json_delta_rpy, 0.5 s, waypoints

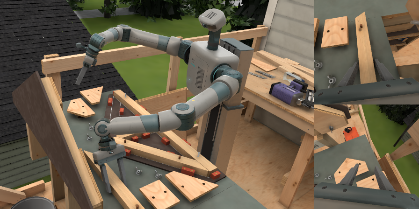R 759 -268 161, 42 -2 -91, -30 -95 -12, 62. L 762 473 14, -10 46 -88, 98 21 0, 64. Base. Camera 1085 1395 977, -40 -77 -49, -91 41 9

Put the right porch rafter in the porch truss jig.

{"right": {"position": {"x": 0.0, "y": -0.3, "z": 0.0}}, "left": {"position": {"x": 0.3, "y": -0.2, "z": -1.9}, "rotation": {"roll": 0.0, "pitch": -0.1, "yaw": 0.0}, "grip": 0.31}, "base": {"forward": 0.0, "left": -0.1, "turn_left": 0.0}}
